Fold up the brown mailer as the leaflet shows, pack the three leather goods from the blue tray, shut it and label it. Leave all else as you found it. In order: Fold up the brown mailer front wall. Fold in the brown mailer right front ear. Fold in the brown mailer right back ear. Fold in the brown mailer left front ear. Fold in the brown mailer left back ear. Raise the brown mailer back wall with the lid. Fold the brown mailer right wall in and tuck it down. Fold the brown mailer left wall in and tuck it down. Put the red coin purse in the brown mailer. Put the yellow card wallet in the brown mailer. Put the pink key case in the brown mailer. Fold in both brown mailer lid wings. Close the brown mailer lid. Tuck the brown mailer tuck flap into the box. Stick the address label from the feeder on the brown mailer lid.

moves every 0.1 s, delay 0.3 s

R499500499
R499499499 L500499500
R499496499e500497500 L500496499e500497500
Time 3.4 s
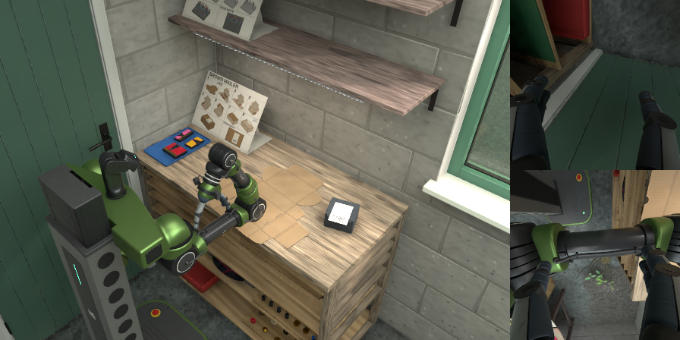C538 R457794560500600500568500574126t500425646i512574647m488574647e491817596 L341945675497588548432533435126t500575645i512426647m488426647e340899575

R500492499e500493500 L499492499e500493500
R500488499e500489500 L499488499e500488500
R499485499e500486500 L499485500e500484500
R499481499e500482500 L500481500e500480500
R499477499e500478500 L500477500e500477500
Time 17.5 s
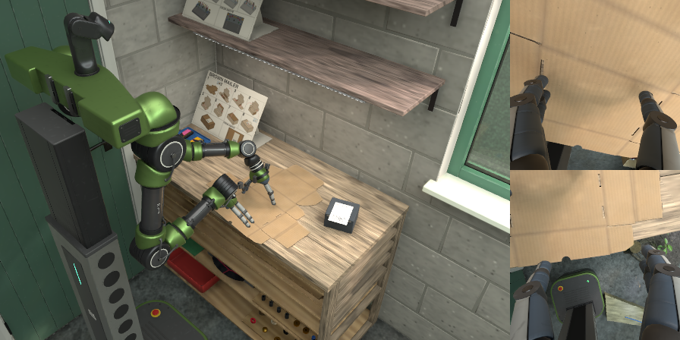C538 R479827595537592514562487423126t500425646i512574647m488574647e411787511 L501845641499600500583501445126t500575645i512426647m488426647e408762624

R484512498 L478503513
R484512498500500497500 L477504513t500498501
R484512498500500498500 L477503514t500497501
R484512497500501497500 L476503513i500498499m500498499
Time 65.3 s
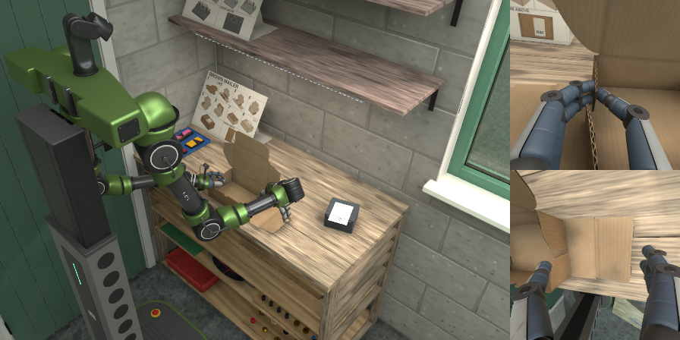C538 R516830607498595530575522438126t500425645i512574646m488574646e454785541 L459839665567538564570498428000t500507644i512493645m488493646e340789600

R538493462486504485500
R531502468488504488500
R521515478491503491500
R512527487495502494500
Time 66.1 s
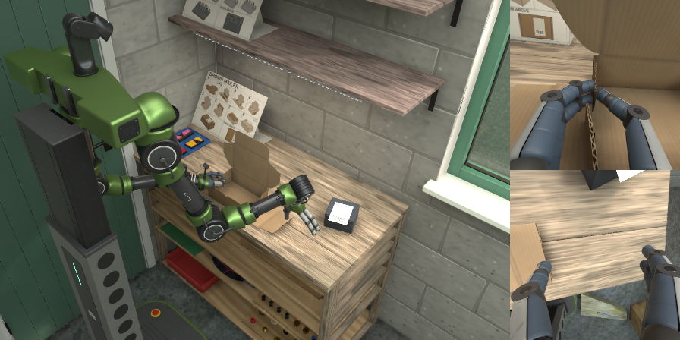C538 R541829582529596501569480430126t500425645i512574646m488574646e457784539 L459839665567538564570498428000t500506644i512493645m488493646e340789600

R495519505
R494509505
R493502506
R492500506t500499500
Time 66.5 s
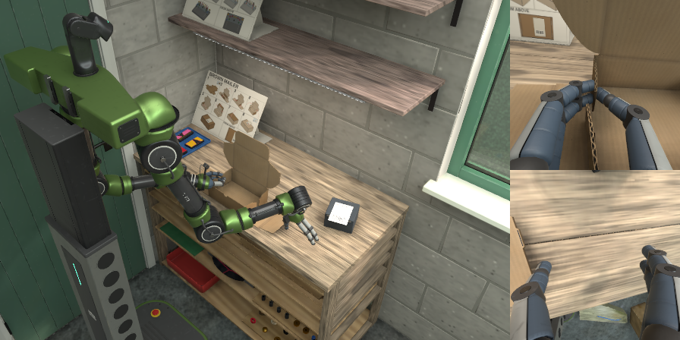C538 R540842582530595500569478431126t500425645i512574646m488574646e455784539 L459839665567538564570498428000t500506644i512493645m488493646e340789600

R493495505
R495489504
R495483504
R494480505
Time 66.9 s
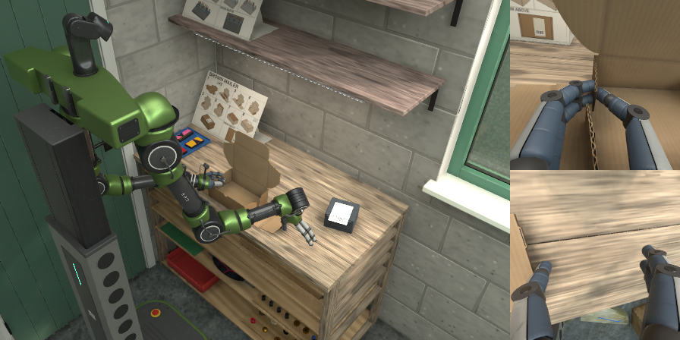C538 R539844584530595500569478431126t500426645i512574646m488574646e454785539 L459839665567538564570498428000t500506644i512493645m488493646e340789600

R491478507t500497499
R489477510
R486478512t500495498
R486480513
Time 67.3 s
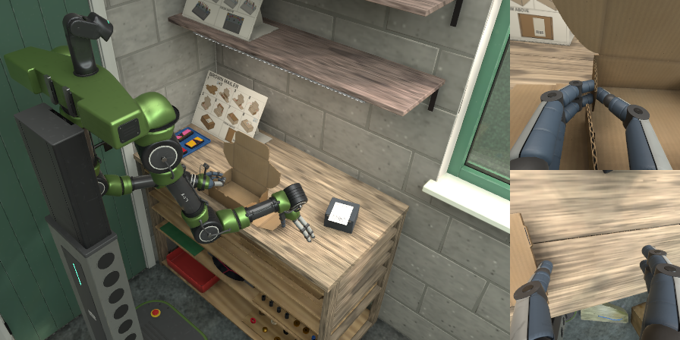C538 R537839585531595500569478431126t500427646i512574646m488574646e453785539 L459839665567538564570498428000t500506644i512493645m488493646e340789600

R495483505t500494498
R505488495
R513499487t500495498
R516511485
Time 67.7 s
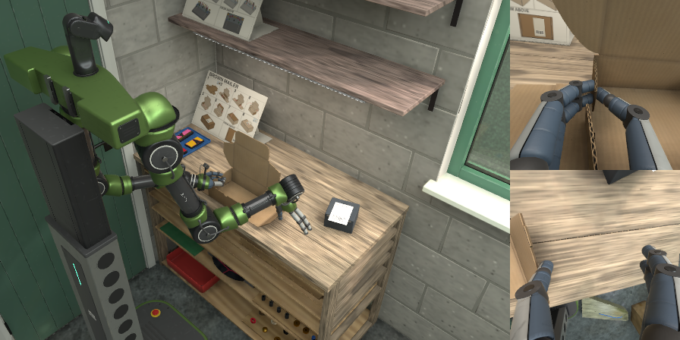C538 R533832589531595500568478431126t500428647i512574646m488574646e451786540 L459839665567538564570498428000t500506644i512493645m488493646e340789600

R516520486
R513525488t500499499
R509529491t500502500
R505529495t500503501
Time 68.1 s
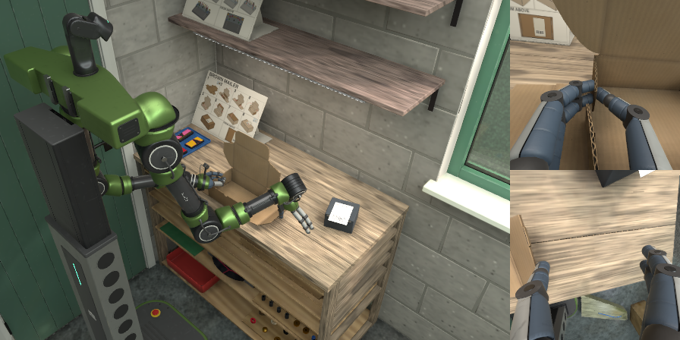C538 R536830586530595500569478431126t500423645i512574646m488574646e453785540 L459839665567538564570498428000t500506644i512493645m488493646e340789600

R498521501
R493509506
R490494509
R490482509
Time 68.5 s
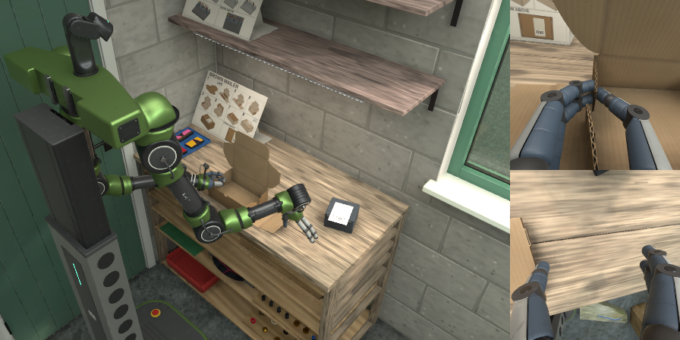C538 R540840582530595500569478431126t500423645i512574646m488574646e455785539 L459839665567538564570498428000t500506644i512493645m488493646e340789600

R489477509
R488477510
R486482513501500501500
R484490515502499503500t500495498
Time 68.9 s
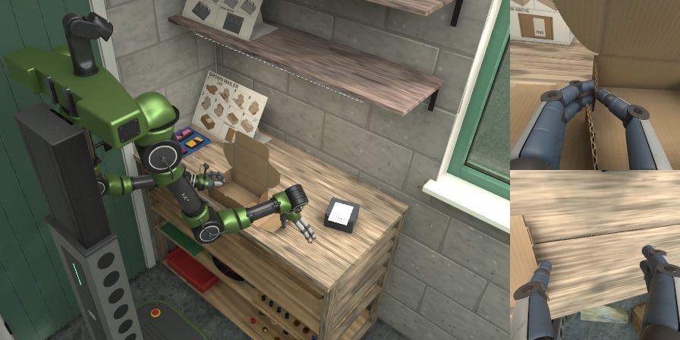C538 R538840585531595500569478431126t500426646i512574646m488574646e453785539 L459839665567538564570498428000t500506644i512493645m488493646e340789600

R484505516505498506500t500493497
R485519516508497510500t500489495
R486531517510497512500t500482493
R486532517510497512500t500477491 L499510499
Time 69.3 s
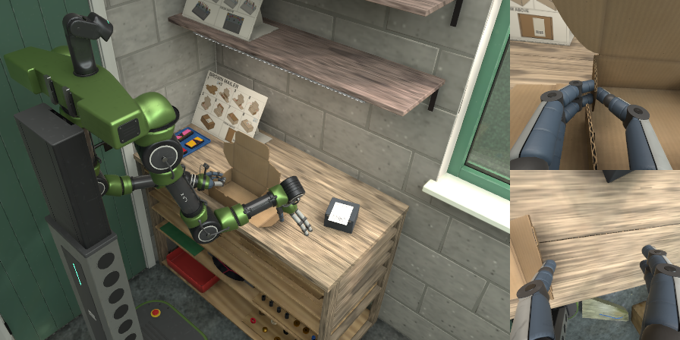C538 R534833588530595501569479430124t500433648i512574646m488574646e452785540 L459839665567538564570498428000t500506644i512493645m488493646e340789600

R490513514509497510500t500487494
R491494510508497508500 Lt500472481i500524488
R489479512507498507500t500497499
R484473516507498508500t500499500
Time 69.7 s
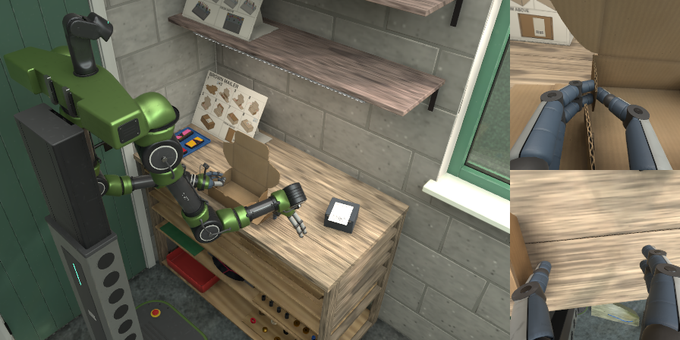C538 R529841594518598512573495432126t500422644i512574646m488574646e454785540 L459839665567538564570498428000t500506644i512493645m488493646e340789600

R477473522508497509500t500500501
R473478527509497510500t500502501
R469486531510497510500t500502501
R469494531509497510500t500502500
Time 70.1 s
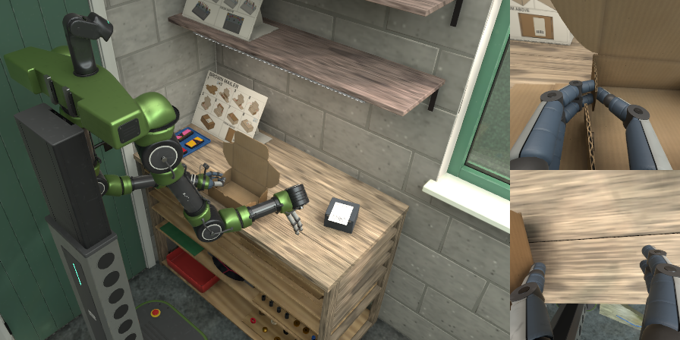C538 R525837598508597521575508434126t500418642i512574646m488574646e455784541 L459839665567538564570498428000t500507644i512493645m488493646e340789600

R477498522507498507500t500501500 L499509499
Rt500501500
hold
R499500500500500501500t500501500
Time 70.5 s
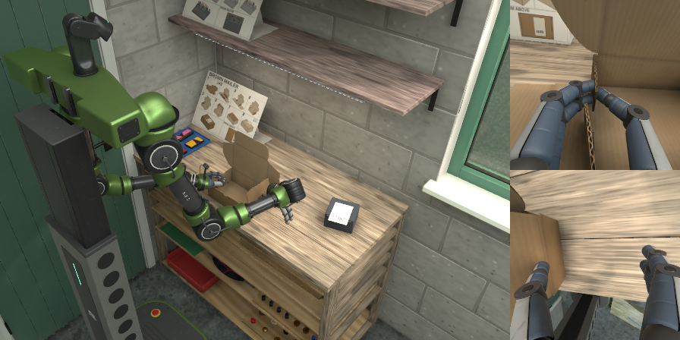C538 R515831608496595531575524438126t500423645i512574646m488574646e454785542 L459839665567538564570498428000t500507644i512493645m488493646e340789600

hold
hold
hold
R494500506501499501500t500509500i500491500m500491500
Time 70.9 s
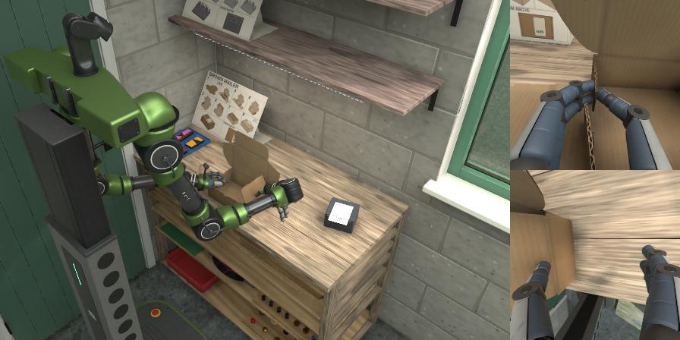C538 R512831611492593535575528440126t500424645i512574646m488574646e453785542 L459839665567538564570498428000t500507644i512493645m488493646e340789600

R488500511503499502500t500513500i500487500m500487500
R484500514504499504500t500513500i500488500m500488500
R484499514504499504500t500512500i500489500m500489500
R485499513503499504500t500512500i500488500m500488500
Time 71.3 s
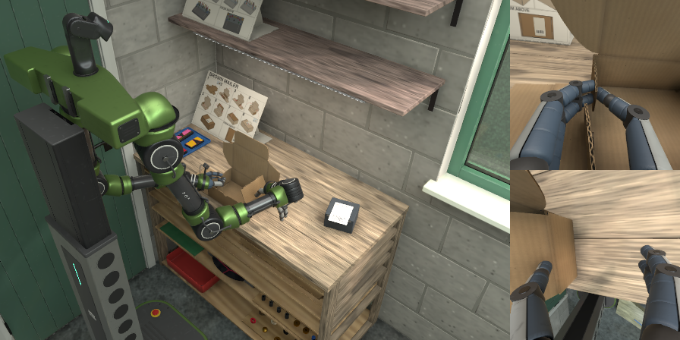C538 R511831612491593535575530440123t500429645i512569647m488569647e453785542 L459839665567538564570498428000t500507644i512493645m488493646e340789600

R484499513503499504500t500512500i500488500m500488500
R483500514503499503500t500511500i500488500m500488500
R482500515503499502500t500512500i500488500m500488500
R481500516t500512500i500488500m500488500
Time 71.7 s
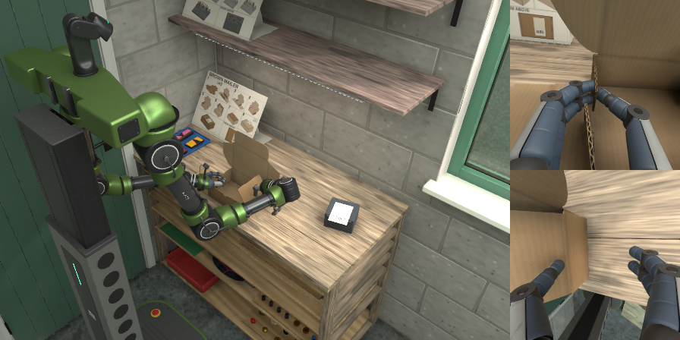C538 R506830617486591539574536443089t500448646i512554647m488554647e452785542 L459839665567538564570498428000t500507644i512493645m488493646e340789600

R480501518500500500500t500505500i500488500m500488500
R479504522498501498500t500502501i500489500m500489500
R480507523495501496500t500507499i500494499m500494499
R485510518493502492500t500518495i500487497m500487497
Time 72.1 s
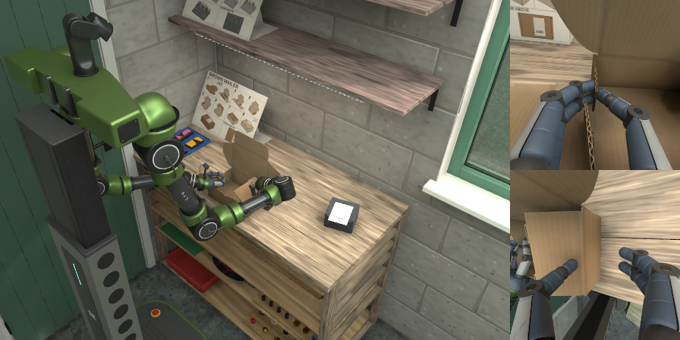C538 R501830621483589542573540445055t500468645i512541647m488541647e450785543 L459839665567538564570498428000t500507644i512493645m488493646e340789600

R491513511491503489500t500524492i500483496m500483496
R496517505491503489500t500492502i500499501m500499501
R497519503491503490500t500483504i500505502m500505502
R497523502494502493500t500477506i500507503m500507503
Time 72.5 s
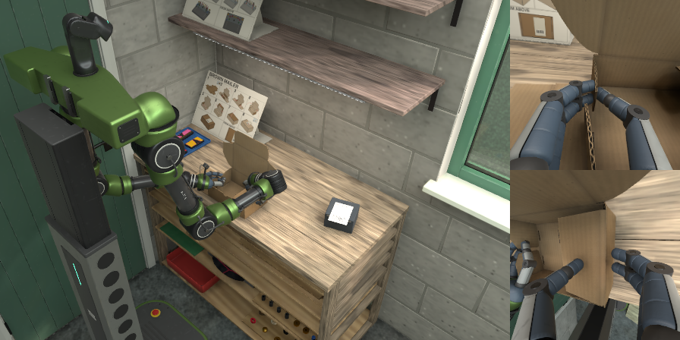C538 R494832628489592537574532442034t500478643i512529645m488529645e447786544 L459839665567538564570498428000t500507644i512493645m488493646e340789600

R498522502496501496500t500484502
R499515500i500501500m500501500
R500508500499500499500
Rt500500501
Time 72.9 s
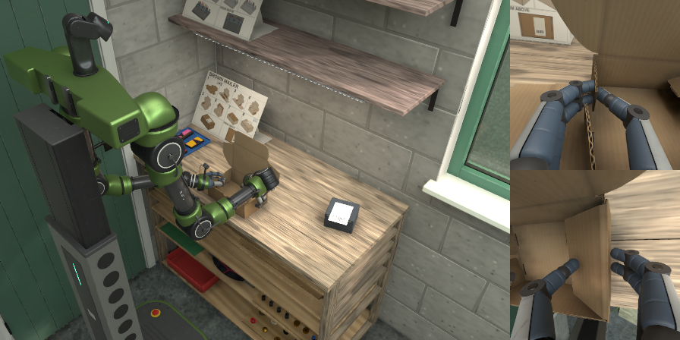C538 R494838629500596528575519437048t500466646i512531647m488531647e444787544 L459839665567538564570498428000t500507644i512493645m488493646e340789600

Rt500502501
Rt500504500
Rt500505500
Rt500499499i500497500m500497500
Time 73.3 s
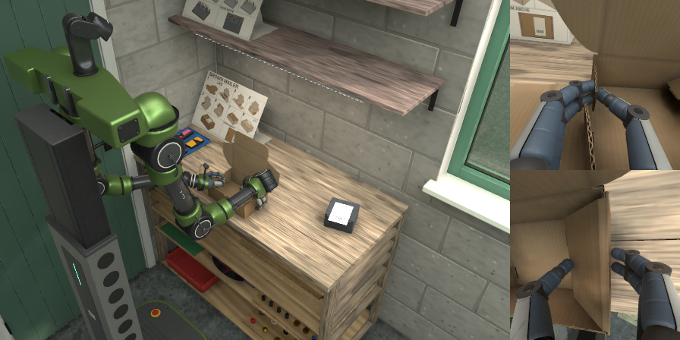C538 R494841629501596527575517437055t500459646i512531647m488531647e444787544 L459839665567538564570498428000t500507644i512493645m488493646e340789600

R501502499t500499499i500495500m500495500
R502504498
R503506498t500504499i500499500m500498500
R503506497t500508499i500499499m500499499
